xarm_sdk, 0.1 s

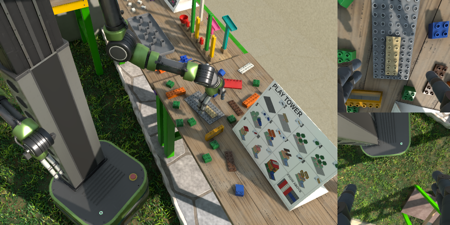R 72 -222 846, 0 0 -100, 100 0 0, 126, tips 0 -75 146, 12 74 147, -12 74 147. L 428 447 830, 0 0 -100, 31 95 0, 113, tips 0 66 146, 12 -64 147, -12 -64 147. Base. Camera 823 -417 1942, -37 50 -79, 80 60 0
right.set_servo_cartesian([71.9, -221.7, 846.1, -179.9, -0.1, 90.0])
right.set_gripper_position(850)
right.move_thumb(0.0, -74.9, 145.6)
right.move_index(11.5, 73.7, 146.7)
right.move_middle(-11.5, 73.7, 146.7)
left.set_servo_cartesian([428.4, 447.2, 830.4, 179.9, -0.1, 161.9])
left.set_gripper_position(760)
left.move_thumb(0.0, 65.9, 146.0)
left.move_index(11.5, -63.8, 147.0)
left.move_middle(-11.5, -64.0, 147.3)
base.move(0.0, 0.0, 0.0)

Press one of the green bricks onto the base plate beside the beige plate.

right.set_servo_cartesian([72.2, -221.6, 846.1, -179.9, -0.1, 90.0])
right.move_index(11.5, 73.6, 146.8)
right.move_middle(-11.5, 73.6, 146.7)
left.set_servo_cartesian([477.1, 456.9, 838.1, 179.9, 0.0, 158.1])
left.set_gripper_position(643)
left.move_thumb(0.0, 55.7, 145.5)
left.move_index(11.5, -53.1, 146.5)
left.move_middle(-11.5, -54.3, 146.8)
base.move(0.1, 0.1, 0.0)
